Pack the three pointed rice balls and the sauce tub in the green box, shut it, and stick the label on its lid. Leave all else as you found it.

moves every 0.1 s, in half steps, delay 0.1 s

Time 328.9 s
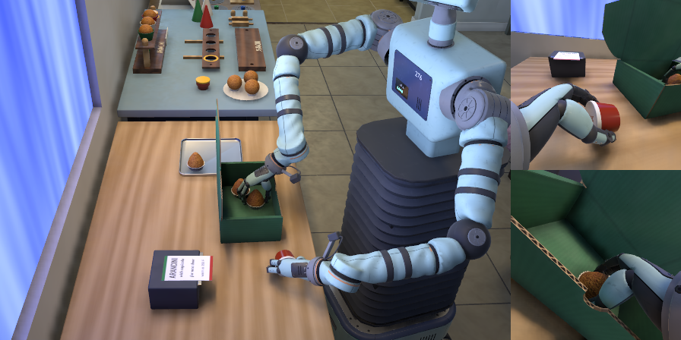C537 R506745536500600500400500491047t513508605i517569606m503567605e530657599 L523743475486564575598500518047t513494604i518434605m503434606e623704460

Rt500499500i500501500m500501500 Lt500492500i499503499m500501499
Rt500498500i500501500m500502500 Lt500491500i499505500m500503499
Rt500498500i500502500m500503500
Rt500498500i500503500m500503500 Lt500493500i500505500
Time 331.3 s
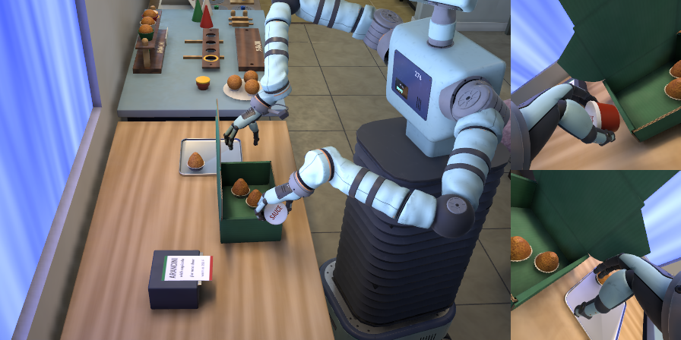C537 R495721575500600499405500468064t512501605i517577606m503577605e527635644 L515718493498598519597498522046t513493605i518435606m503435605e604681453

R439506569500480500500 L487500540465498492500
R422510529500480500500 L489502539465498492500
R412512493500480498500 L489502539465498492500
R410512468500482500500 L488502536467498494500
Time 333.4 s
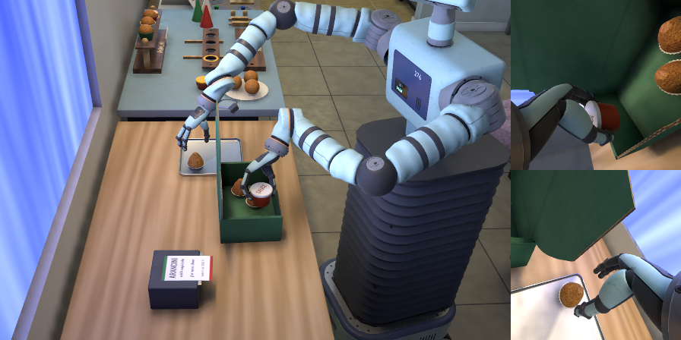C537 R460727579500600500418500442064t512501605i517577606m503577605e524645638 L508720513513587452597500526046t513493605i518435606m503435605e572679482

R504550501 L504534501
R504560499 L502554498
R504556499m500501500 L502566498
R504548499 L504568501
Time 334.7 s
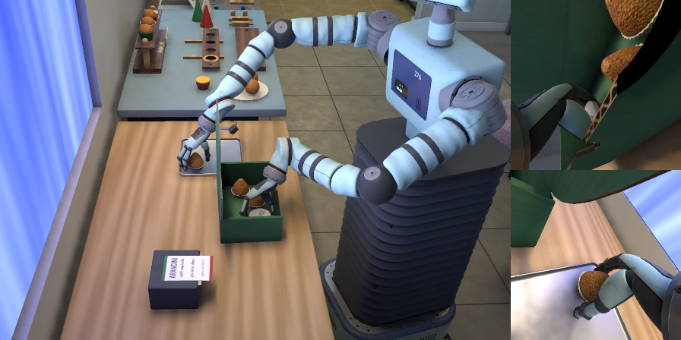C537 R460745579500600500418500442068t512499605i518579606m504580605e524658633 L508743513513587452597500526046t513493605i518435605m503435605e575689486

Rm500495500 Lt499500500i500499500m500499500
Rt500504500i500497500m500495500 Lt499501500i500499500m500498500
Rt500504500i500497500m500495500 Lt499502500i500498500m500498500
Ri500497500m500495500 Lt499503500i500498500m500497500
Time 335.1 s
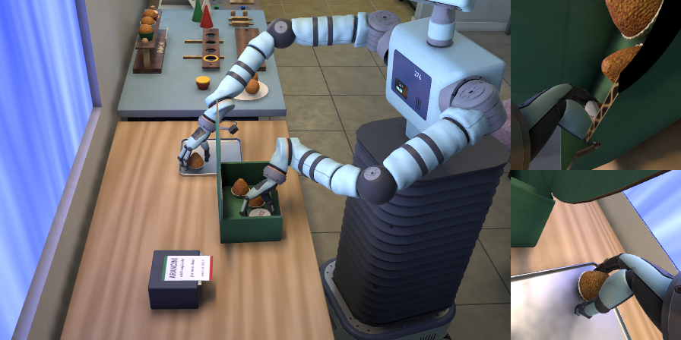C537 R460745579500600500418500442060t513503605i517576606m504575605e524658633 L508743513513587452597500526048t513494605i518434605m503433605e575689486

Rt500504500i500497500m500495500 Lt499506500i500492500m500493500
Rt500504500i500497500m500495500 Lt500509500i500487500m500488500
Ri500496500m500495500 Lt500506500i500489500
Rt500504500m499500500 Lt500501500
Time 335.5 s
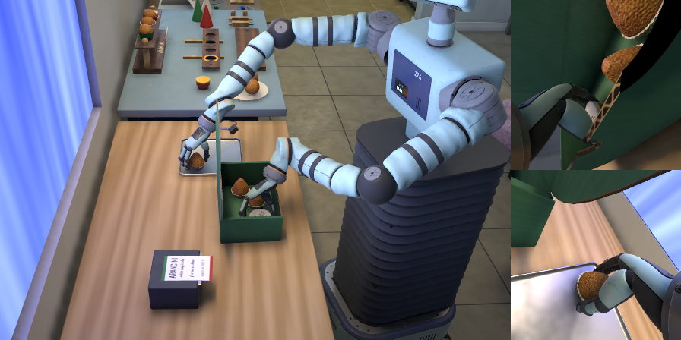C537 R460745579500600500418500442051t513507605i517573606m504569605e524658633 L508743513513587452597500526061t512500605i518426606m503426606e575689486

Rt500499500i500496500m500501500 Li500499500
Ri500496500
Rt500501500i500499500m500499500
Rt500506500i500499500m500498500
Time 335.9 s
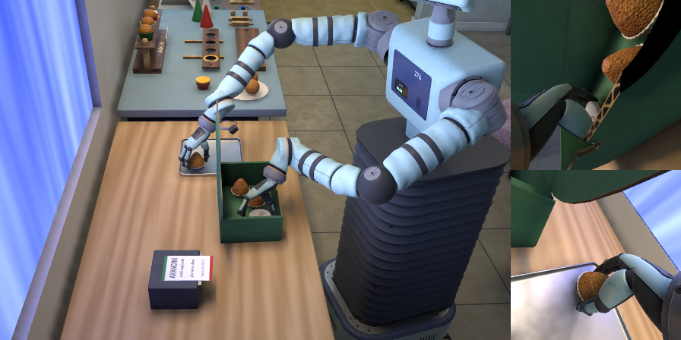C537 R460745579500600500418500442050t513506605i517569606m503569605e524659633 L508743513513587452597500526068t513502605i518420606m503420605e575689486

R504492499 L504494499
R504476499m500498500 L504478501
R506456501i500497500 L502458500e491482494
R508432501m500497500 L502434500e490472490
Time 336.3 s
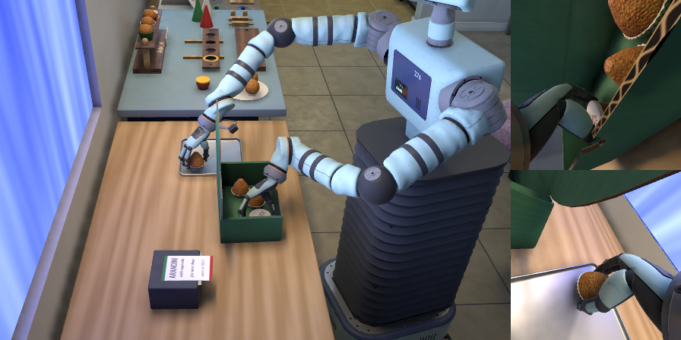C537 R460743579500600500418500442048t513508605i517570606m503568605e524657634 L508741513513587452597500526068t513501605i518420606m503420605e575688486

R515416505 L502418498e493468484
R542424515500506500500 L506416489505506505500e504466466
R572444529500510500500 L510426479512514510500
R593466537500512498500 L511446470516520513500
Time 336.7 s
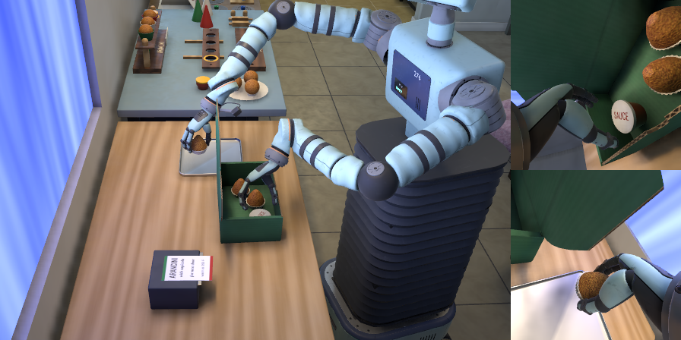C537 R463728581500600500417500444047t513508605i517569606m503568606e525643639 L508726512511588453597501524068t513501605i518420606m503420605e574682481

R603482538500514498500 L510468465520524516500
R607488527500518498500 L509478463522526516500
R602488508500520498500 L509480463522524516500
R578492463500520500500 L511482463521524518500
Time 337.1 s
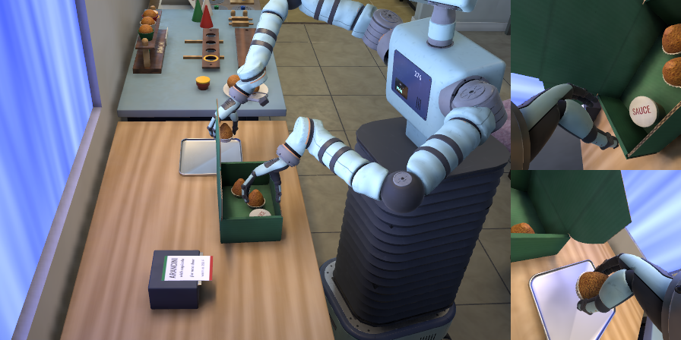C537 R484723588500600500411499453047t513508605i517569606m503567606e530635654 L509717505493594466599510507068t513501605i518420606m503420605e585677465

R547494417500520500500 L511482461521526518500
R523498394502518498500e472502394 L507484461521526518500
R509498390502516498500 L507484461521524518500
R505496391500514500500 L507482463521522520500
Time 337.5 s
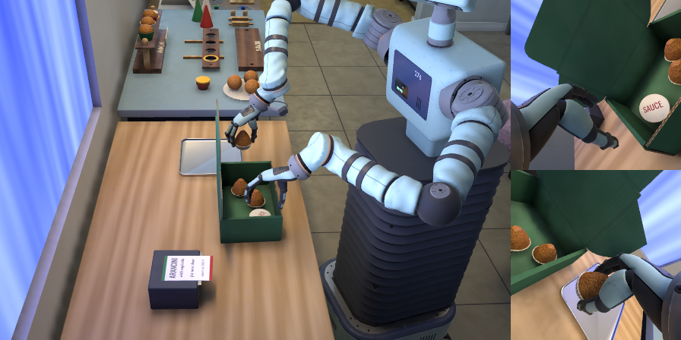C537 R496722574500600500406500467047t513508605i517569606m503567606e527635642 L510714498475596484597523491068t513501605i518420606m503420605e600675453

R507494394498514500500 L504480466520522524500
R506496395498514500500 L502480468518522525500
R505496393500514502500 L499480469518520527500
R503496393500514502500 L495480469518518527500
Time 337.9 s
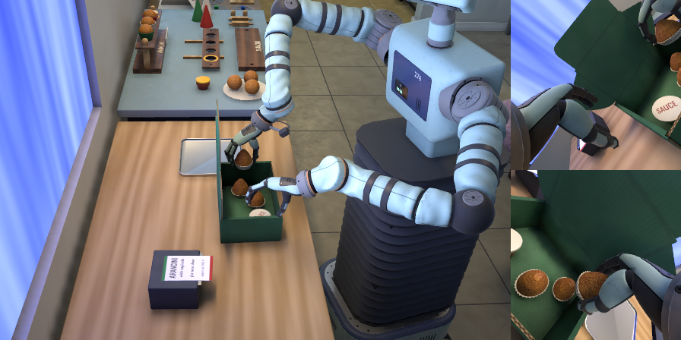C537 R496722549501600500402501478047t513508605i517569606m503567606e526638618 L510710490458591503589541479068t513501605i518420606m503420605e613673447

R502496397498514502500 L493482468517516529500
R502496417498512502500 L491482472517514531500
R502496443498508502500 L490482476517512531500
R501496472 L488482478516510533500
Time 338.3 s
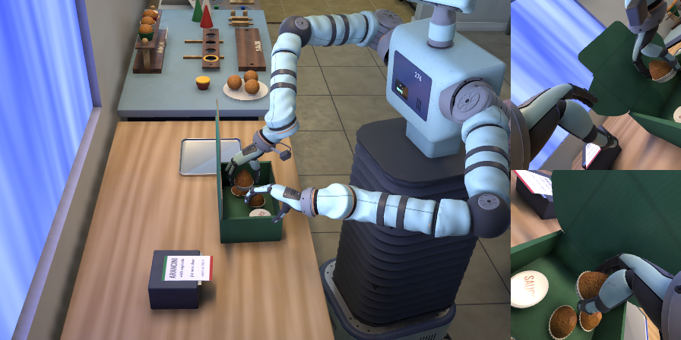C537 R497722527500600500401501489047t513509605i517569606m503567606e531644596 L508707483441578520574562476068t513501605i518420606m503420605e619673445

L486482477515508533500
L486482477515508533500
R499496504 L484482477514506535500
L484484477514506535500
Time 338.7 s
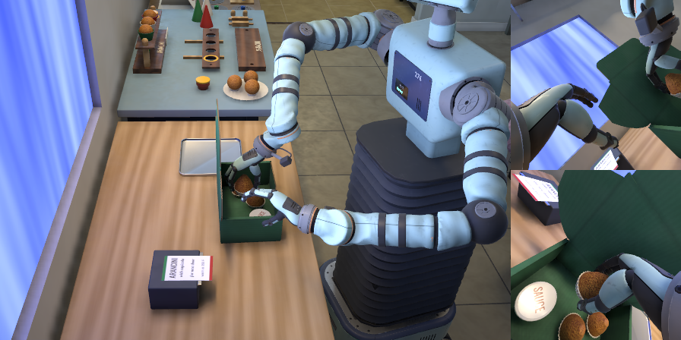C537 R497722523500600500400500490047t513508605i517569606m503567606e533645592 L504703477426558533555581479068t513501605i518420606m503420605e619679447

L484484475514506535500
L482482476514506535500
L483484479513506533500
L489486484510506526500
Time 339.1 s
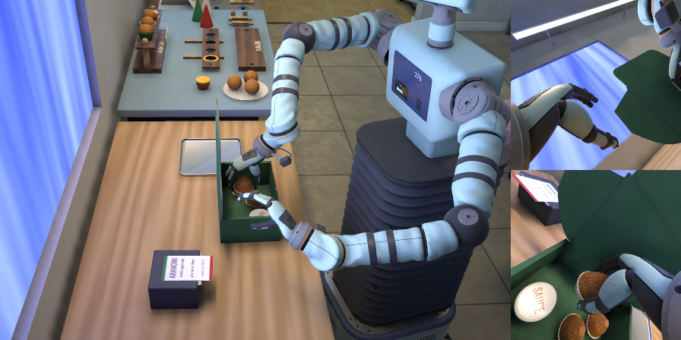C537 R497722523500600500400500490047t513508605i517569606m503567606e533645592 L500699471415533541530594487068t513501605i518420606m503420605e613687452

L492488490509504520500
L496490497
Rt501504499m500498499
hold
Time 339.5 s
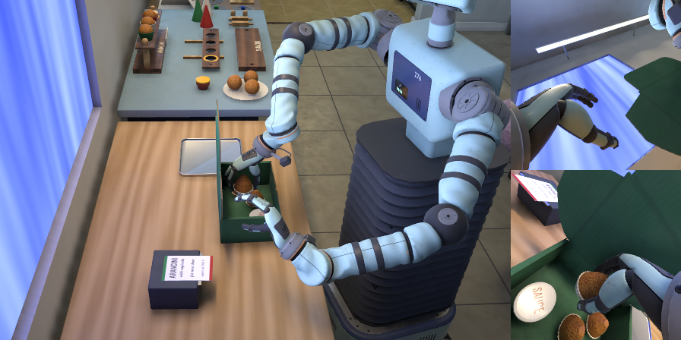C537 R497722523500600500400500490047t513508605i517569606m503567606e533645592 L497697468413518546516598492068t513501605i518420606m503420605e606690456

hold
hold
hold
R499496504
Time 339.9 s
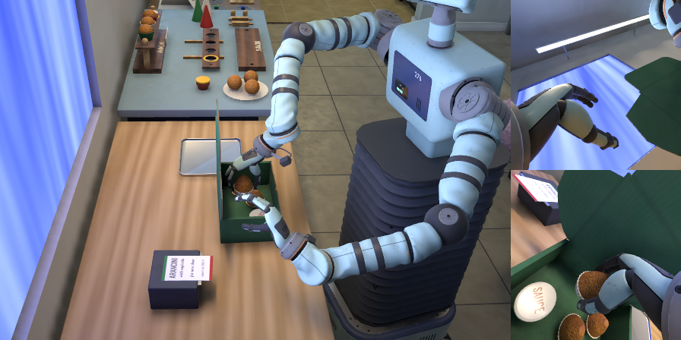C537 R497722523500600500400500490047t513509604i517569606m503567605e533645592 L497697468413518546516598492068t513501605i518420606m503420605e606690456

R499496506 L501496504
hold
hold
hold
R502514502
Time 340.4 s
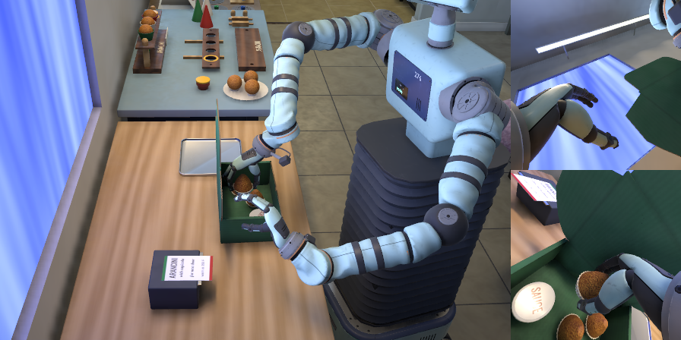C537 R496722523500600500400500490047t513509604i517569606m503567605e533645593 L497697468413518546516598492068t513501605i518420606m503420605e606690456

R502534502
R501552504
R502566502
R502572502
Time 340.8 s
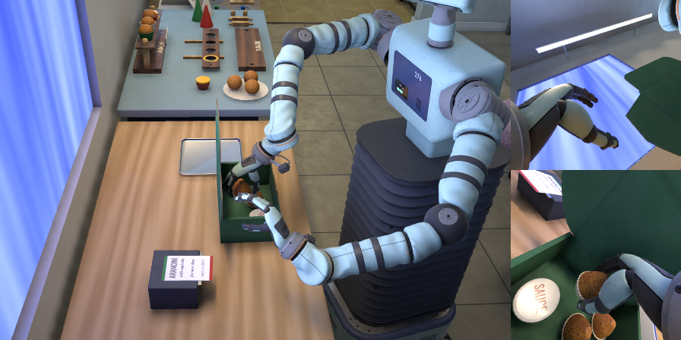C537 R496730523500600500400500490047t513509604i517569606m503567605e533650591 L497697468413518546516598492068t513501605i518420606m503420605e606690456

R502564502
R501542504
R501520504
R504506503500500500500t499504501
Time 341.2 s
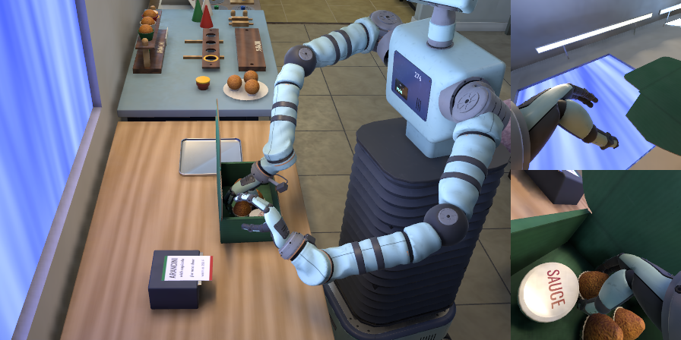C537 R496744523500600500400500490047t513509604i517569606m503567605e535661589 L497697468413518546516598492068t513501605i518420606m503420605e606690456

hold
hold
hold
hold
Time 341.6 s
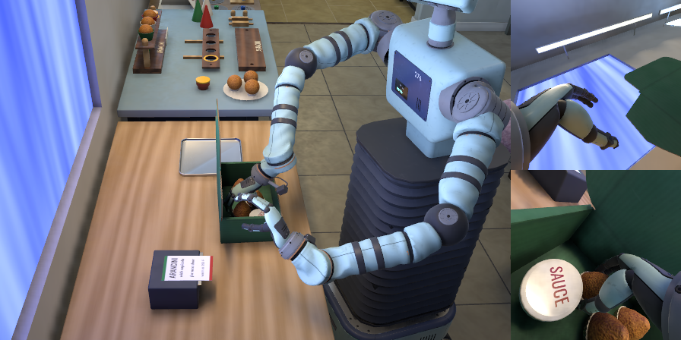C537 R496745523500600500400500490047t512508605i517569606m503567605e536662589 L497697468413518546516598492068t513501605i518420606m503420605e606690456

hold
Rt500502500i500499500m500499500
Rt500499500i500499500m500499500
Ri500501500m500501500
Rt500498500i500502500m500502500
Rt500498500i500503500m500503500
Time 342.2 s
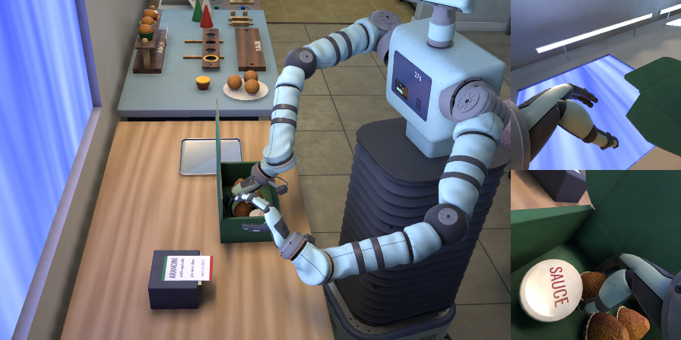C537 R496745523500600500400500490049t512507605i517569606m503568605e536662589 L497697468413518546516598492068t513501605i518420606m503420605e606690456

Rt500497500i500504500m500503500
Rt500494500i500507500m500508500
Rt500496500
Rm500506500
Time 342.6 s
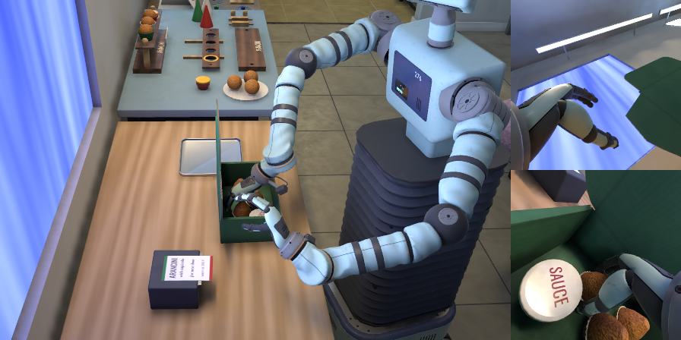C537 R496745523500600500400500490059t512503605i518575606m503574605e536662589 L497697468413518546516598492068t513501605i518420606m503420605e606690456

hold
R502480502
R502450502
R504432503
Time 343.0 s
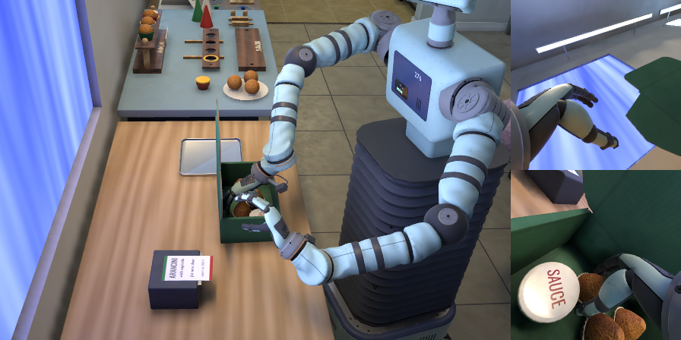C537 R496742523500600500400500490063t512501605i518578606m503578605e535661589 L497697468413518546516598492068t513501605i518420606m503420605e606690456

R501426504
R501426504
R502426502
R502442502
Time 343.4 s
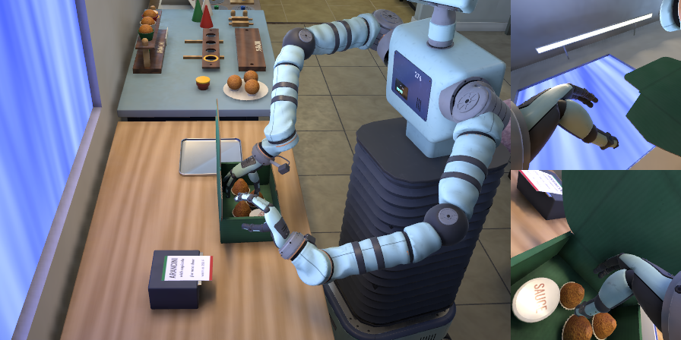C537 R496726523500600500400500490063t512501605i518578606m503578605e533649591 L497697468413518546516598492068t513501605i518420606m503420605e606690456

R502472502
R502492502
hold
hold
hold
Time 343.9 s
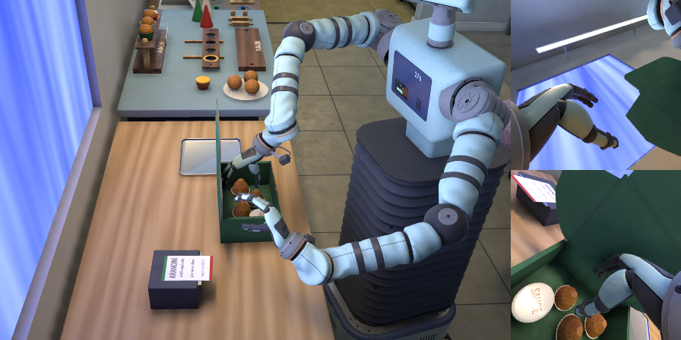C537 R496721523500600500400500490063t512501605i518578606m503578605e533644592 L497697468413518546516598492068t513501605i518420606m503420605e606690456

R504496501496504499500
R505496497489506496500
R504498490481510493500
R507496485474514487500e497506508
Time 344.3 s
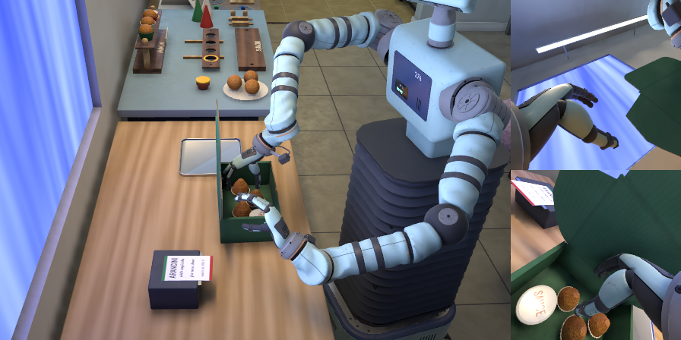C537 R497721522502600494400502494063t512501605i518578606m503578605e533644593 L497697468413518546516598492068t513501605i518420606m503420605e606690456

R507494483464520484500e494502509
R510490479457526478500e491504515
R513488474452530473500e491506515
R511480470447534468500e491506517
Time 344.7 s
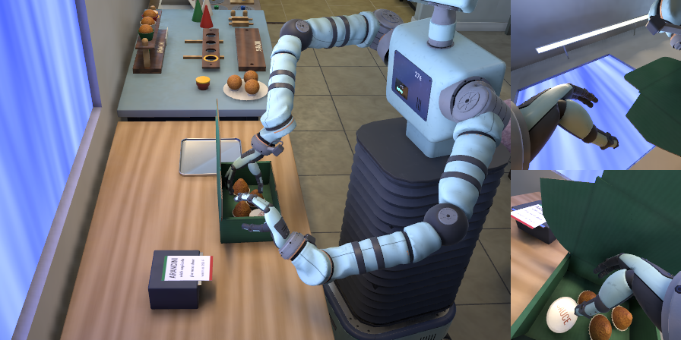C537 R499720516513593465402517508063t512501605i518578606m503578605e531645596 L497697468413518546516598492068t513501605i518420606m503420605e606690456

R509472469440540461500e490504523
R509462469435544454500e489502527
R507454471432548445500e489504529
R502444476430552437500e488504532
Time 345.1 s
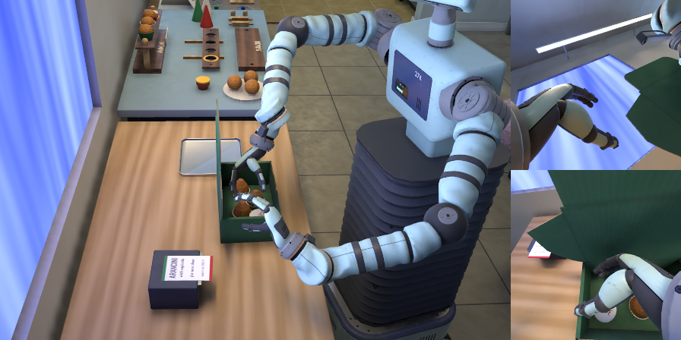C537 R501712507519561423418554521063t512501605i518578606m503578605e529644601 L497697468413518546516598492068t513501605i518420606m503420605e606690456

R498436479429554431500e489506530
R490428486426554422500e490504533
R487420496424550414500e489504537
R481414505423548407500e489506539
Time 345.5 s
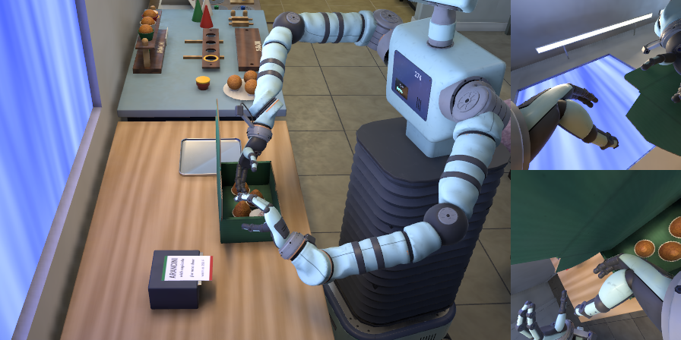C537 R498696501499503400469595503063t512501605i518578606m503578605e527644608 L497697468413518546516598492068t513501605i518420606m503420605e606690456

R477412516424544403500e491506539
R475410526422536399500e493504541
R473412536420528399500e493506541 L501496504
R472414544420520401500e493508537
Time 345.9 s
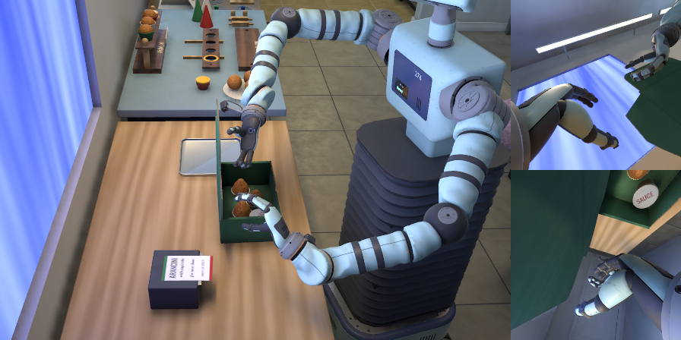C537 R490676505455465418533579448063t512501605i518578606m503578605e525644617 L497697468413518546516598492068t513501605i518420606m503420605e606690456

R469414551420512403500e495506538
R468416557419504409500e498504536
R469420562420498415500e498504532
R472424568420492423500e499504530
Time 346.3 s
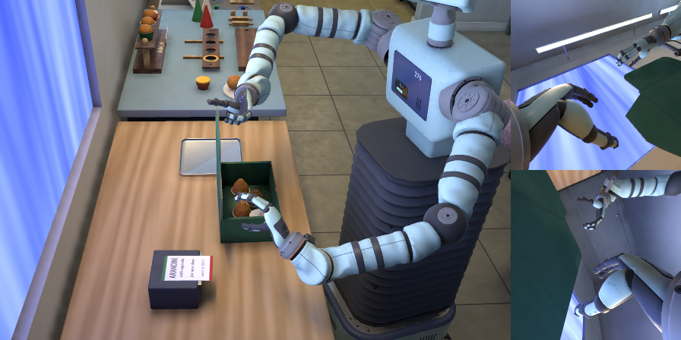C537 R481658518422470445558499419063t512501605i518578606m503578605e524644626 L497697468413518546516598492068t513501605i518420606m503420605e606690456

R473428570422486434500e500506533
R477434573425482442500e501508531 L502496502
R481438574429482451500e501504527
R486444571434482462500e502504523
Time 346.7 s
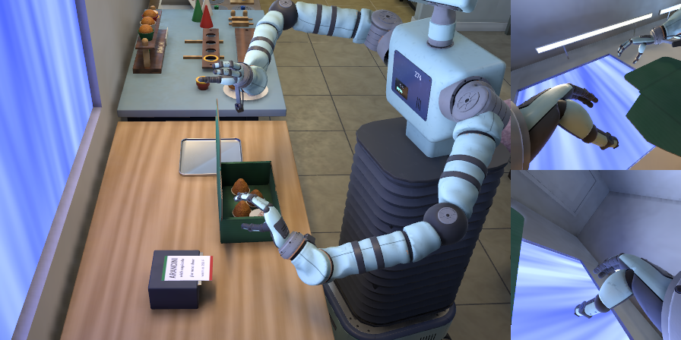C537 R475643533416481450547430447063t512501605i518578606m503578605e524644634 L497697468413518546516598492068t513501605i518420606m503420605e606690456

R488452567438480469500e501504516
R491458563445480476500e501506516
R496462558452482481500e502504514
R499468551460484487500e502502513
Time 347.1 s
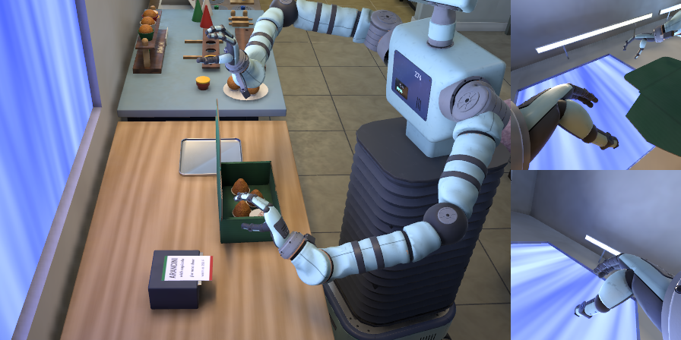C537 R472633547419478446533406490063t512501605i518578606m503578605e525644640 L497697468413518546516598492068t513501605i518420606m503420605e606690456

R501474541467488492500e501504506
R500480533474490496500e500504502
R502486525482494497500e500504502
R502492514490496498500e500502500
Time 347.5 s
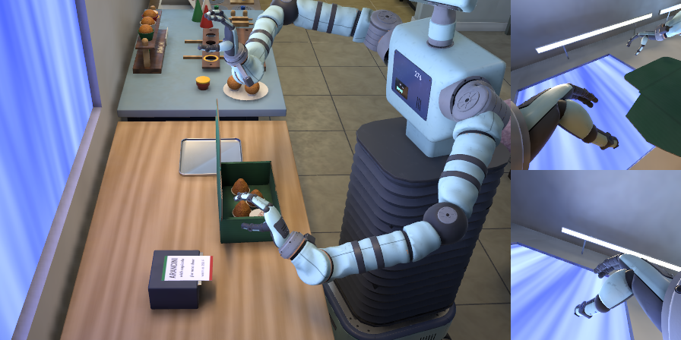C537 R472628556422470445526405515063t512501605i518578606m503578605e525643643 L497697468413518546516598492068t513501605i518420606m503420605e606690456

R503494507496498499500e499502496
hold
hold
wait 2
R502500500e498512498
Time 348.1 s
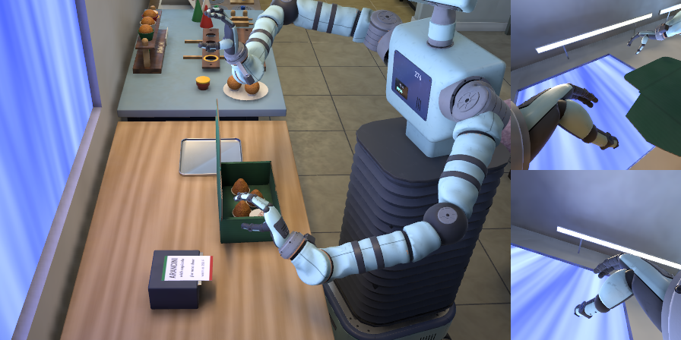C537 R472628557423469445525405518063t512501605i518578606m503578605e525644643 L497697468413518546516598492068t513501605i518420606m503420605e606690456

R500512498e494584511 L502508502e497524508
R500526498500498498500e495664517 L502528502e499550508
R497538504e503700505 L500538502e500564502
R499532508500500502500e513686484 L500530502e502558498
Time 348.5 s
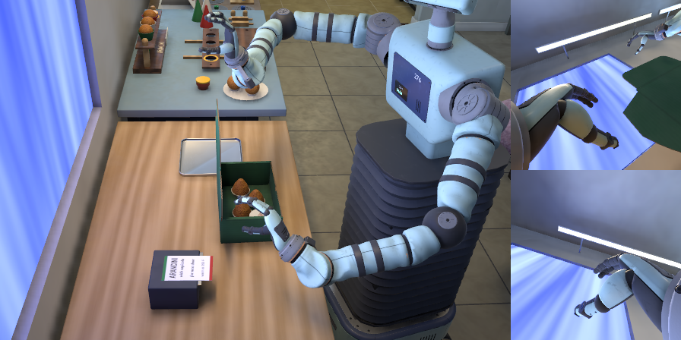C537 R472631555423470444524405518063t512501605i518578606m503578605e525662645 L497700468413518546516598492068t513501605i518420606m503420605e606695457

R503516509499502504500e520652469 L502514502e502542500
R509494508e522598465 L506496501e500520502
Re514544476
L506492503500500502500
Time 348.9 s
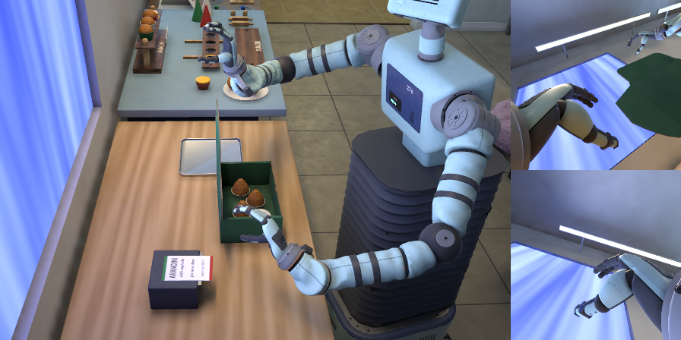C537 R471636556422470445525405517063t512501605i518578606m503578605e528694641 L497705468413518546516598492068t513501605i518420606m503420605e608705457

hold
hold
hold
R502498502 Le492480490
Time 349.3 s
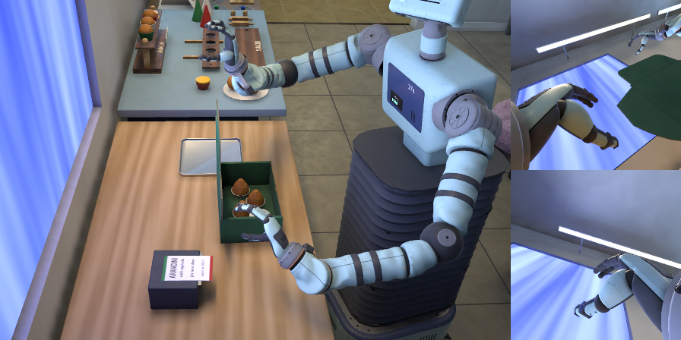C537 R472636557422469445525405517063t512501605i518578606m503578605e529696640 L497704468413517546515598492068t513501605i518420606m503420605e608705457

L503496505e487460480
Le483454479
Le480452484
Le478452488
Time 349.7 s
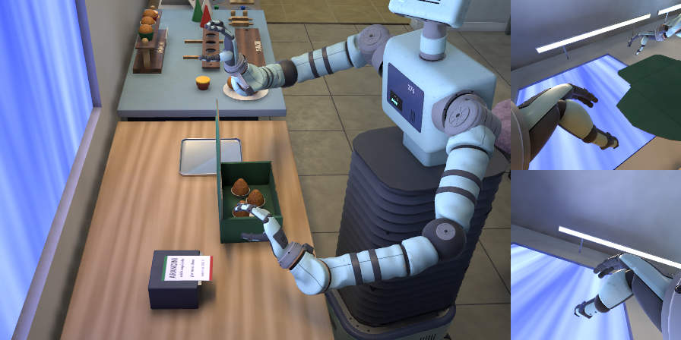C537 R472636557422469445525405517063t512501605i518578606m503578605e529696640 L497704469413517546515599492068t513501605i518420606m503420605e606698453

Le475454492
Le472456495
Le470454499
Le467456502
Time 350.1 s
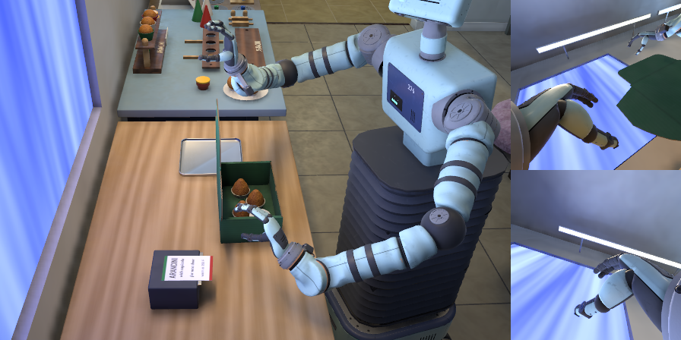C537 R472636557422469445525405518063t512501605i518578606m503578605e529696640 L497704469413517546515599492068t513501605i518420606m503420605e602687451

L502498502e466458506
L502498502e464460510
Le472474509
hold
